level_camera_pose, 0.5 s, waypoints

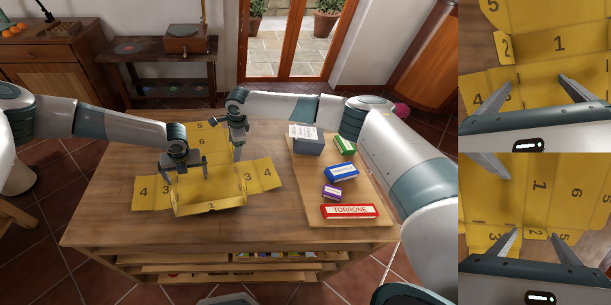R 20 634 574, -3 99 14, -17 -14 97, 92. L -161 672 453, -2 99 14, 98 0 18, 127. Base. Head -9 49. Camera 688, 0 75 66, 100 0 0
R505659393497599514483486597092 L460668363498599514598500518127 B500500500 E500500

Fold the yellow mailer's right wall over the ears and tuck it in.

R506659389497599514482486597092 L459672363497599513598501518128
